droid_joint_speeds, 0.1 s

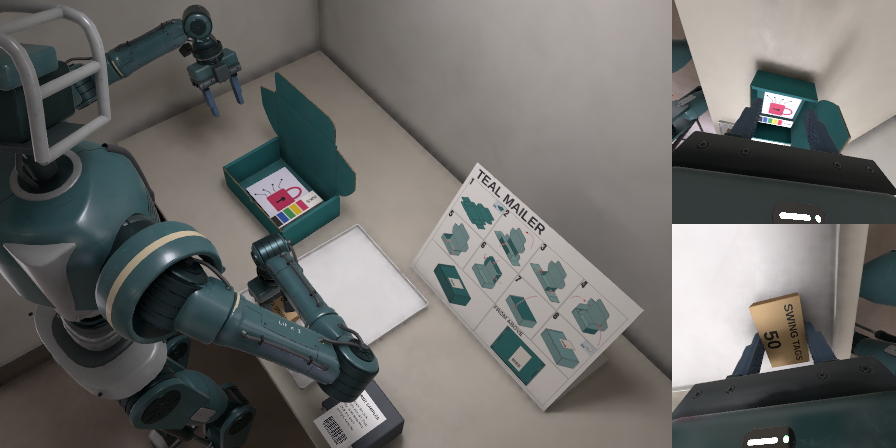R joints 38 48 -81 123 45 -84 -6, 279 -166 23, 0 -1 -100, -99 16 0, 54. L joints 52 40 -41 84 76 -101 -67, 511 239 195, -4 -31 -95, 99 -14 0, 58. Torso joints 477. Base. Camera -103 -720 1234, 42 41 -81, 69 -73 -2

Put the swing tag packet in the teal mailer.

[0.30, 0.08, 0.26, 0.28, 0.46, -0.36, 0.00, 0.53, 0.00, -0.01, 0.00, -0.01, 0.00, 0.00, -0.01, 0.47, 0.000, 0.000, 0.000, 0.00]
